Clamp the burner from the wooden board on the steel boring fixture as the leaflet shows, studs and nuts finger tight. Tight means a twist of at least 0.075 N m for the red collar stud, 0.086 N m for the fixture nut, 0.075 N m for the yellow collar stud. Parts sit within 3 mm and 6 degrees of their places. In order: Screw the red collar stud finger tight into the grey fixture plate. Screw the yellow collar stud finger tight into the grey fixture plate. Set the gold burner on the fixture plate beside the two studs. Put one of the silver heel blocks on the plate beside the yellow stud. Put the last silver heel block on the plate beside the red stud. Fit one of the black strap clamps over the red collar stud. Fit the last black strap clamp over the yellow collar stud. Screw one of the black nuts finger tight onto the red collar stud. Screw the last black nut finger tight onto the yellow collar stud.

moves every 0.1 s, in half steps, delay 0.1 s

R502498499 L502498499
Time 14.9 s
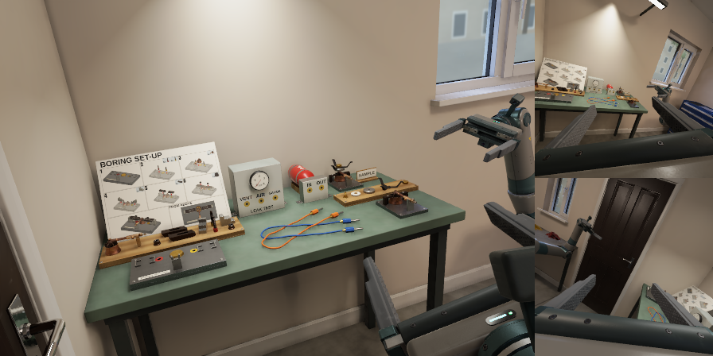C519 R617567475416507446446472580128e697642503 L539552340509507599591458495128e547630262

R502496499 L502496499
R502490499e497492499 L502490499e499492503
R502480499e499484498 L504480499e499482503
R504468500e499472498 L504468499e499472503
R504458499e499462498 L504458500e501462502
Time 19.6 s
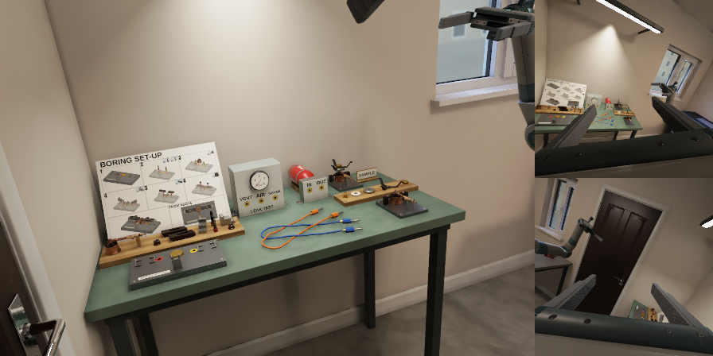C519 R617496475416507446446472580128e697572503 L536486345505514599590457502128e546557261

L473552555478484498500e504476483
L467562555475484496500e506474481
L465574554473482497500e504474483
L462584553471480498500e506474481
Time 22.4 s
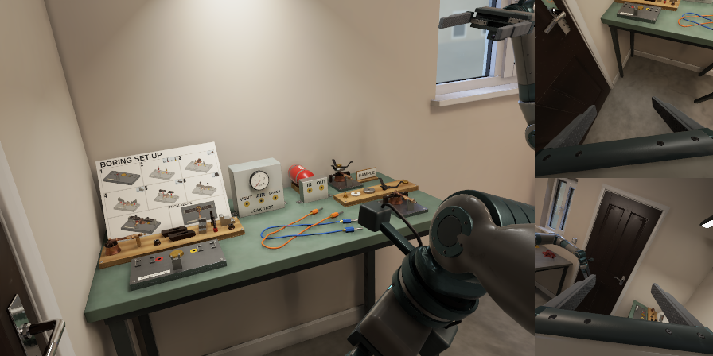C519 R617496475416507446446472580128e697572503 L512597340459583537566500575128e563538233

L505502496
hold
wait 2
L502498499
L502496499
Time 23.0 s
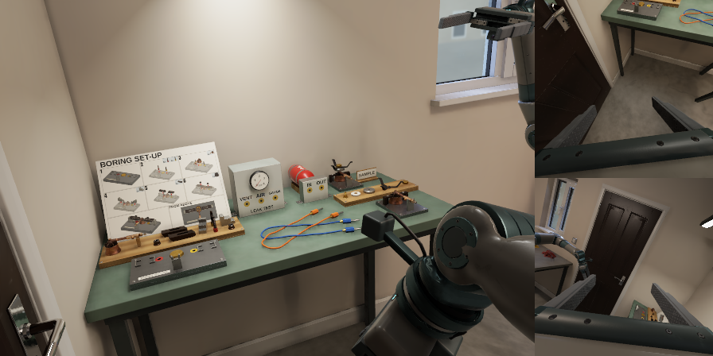C519 R617496475416507446446472580128e697572503 L513598339459584536566500575128e564538233

L504496499
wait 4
B504501498
B510503495
R501500502 B517505491
B524507488
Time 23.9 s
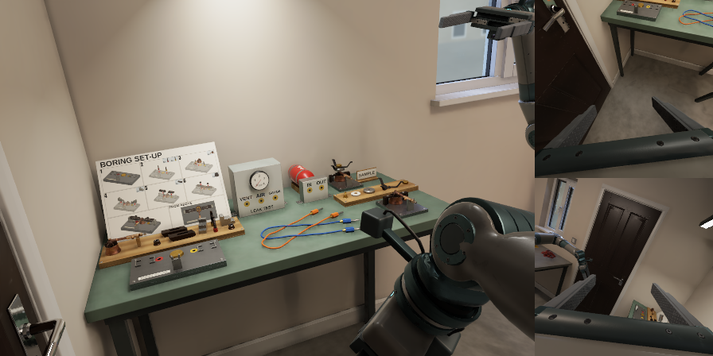C519 R616496477416507447447472580128e696572504 L511597342459583537567500574128e559538236

B531508484
B537510481
B542511478
B547512476
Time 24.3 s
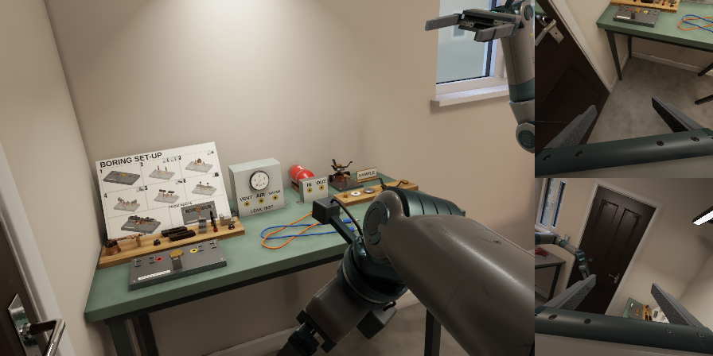C519 R609496486413507451451472583128e690572509 L497598356461584539570500571128e539538249

B552513473
B555514471
B558515470
B561516469
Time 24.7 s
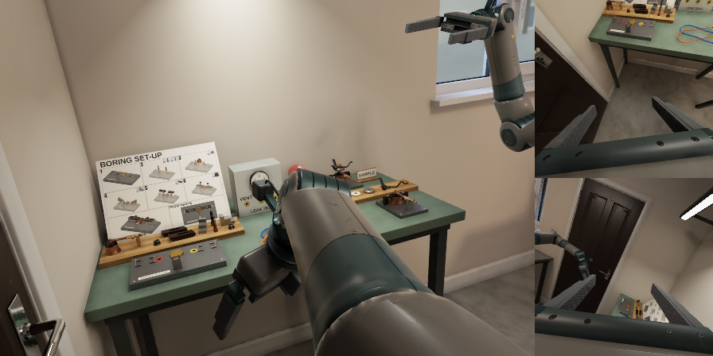C519 R600496501409507458458472586128e682572518 L478598381464584542576500565128e510538272

B563516468
B564516467
B564516467
B563516467
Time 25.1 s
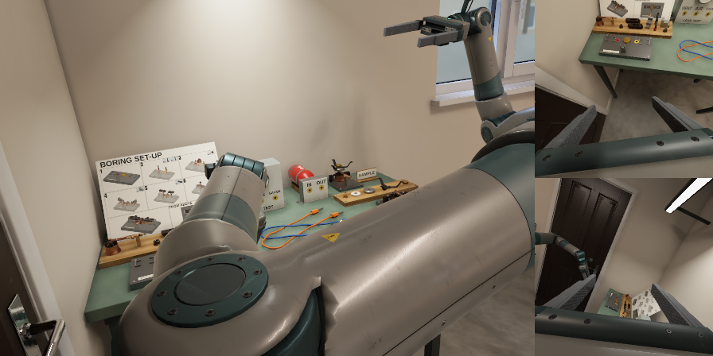C519 R590496520406507467466472590128e674572530 L457598412469584545582500558128e479538300

B561516468
L504496499 B559515469
B557514471
B553513473
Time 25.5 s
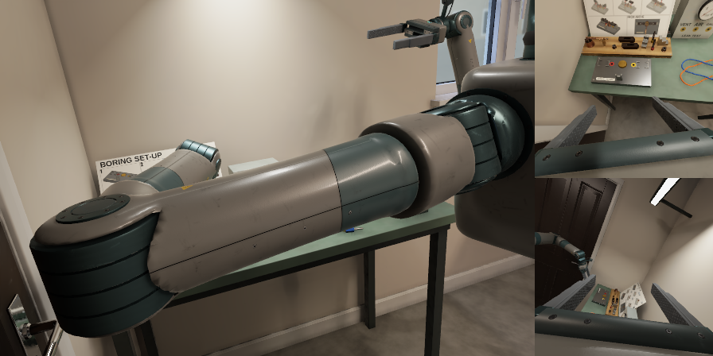C519 R583496540403507476475472593128e667572541 L441598444473584548587500550128e452538330

B548513475
B543512477
L503496497500500500500 B538510480
L503496497 B532508483
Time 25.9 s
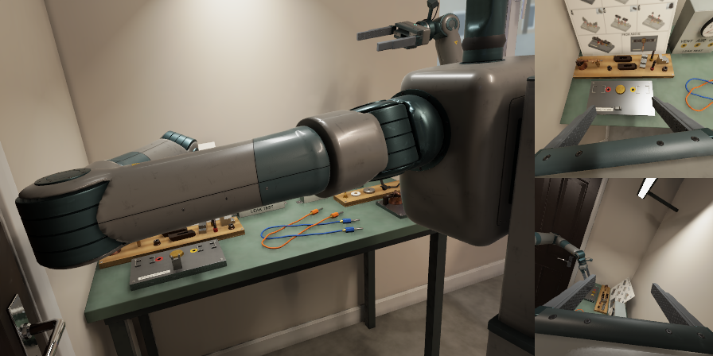C519 R578496555402507483481472594128e663572550 L430598470476584549590500544128e434538354

B526507487
B519506490
B512504493
B505501497
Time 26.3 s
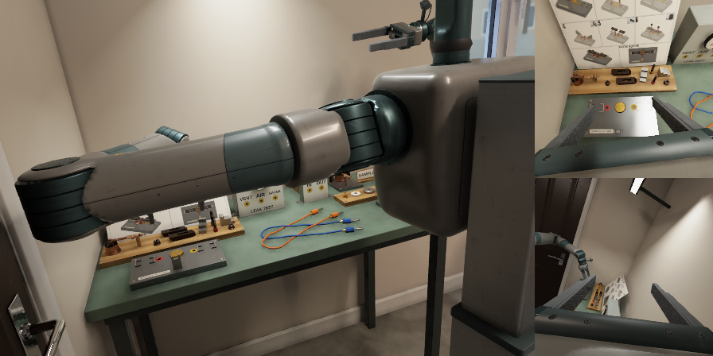C519 R576496563401507486485472595128e661572554 L425598484478584550592500540128e426538366

hold
hold
hold
hold
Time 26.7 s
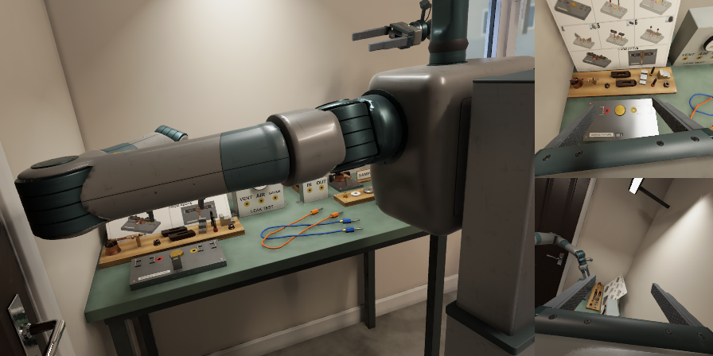C519 R577496563401507487485472595128e661572554 L425597484478584550592500540128e426538366

hold
hold
hold
hold
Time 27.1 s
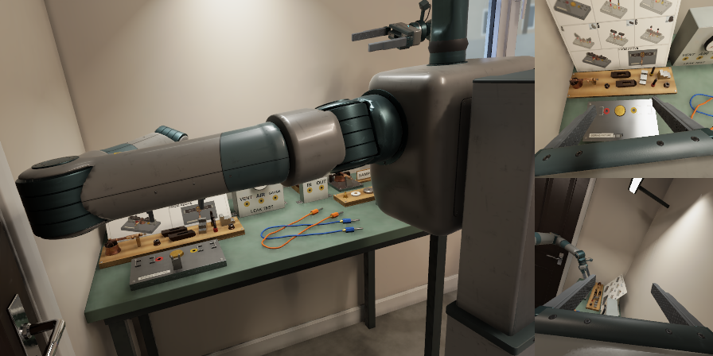C519 R576496564401507486485472595128e661572554 L425598484478584550592500540128e426538366

L503500503498496501460
L505504509495490498460
L511514524489474493460
L519524540482454487460
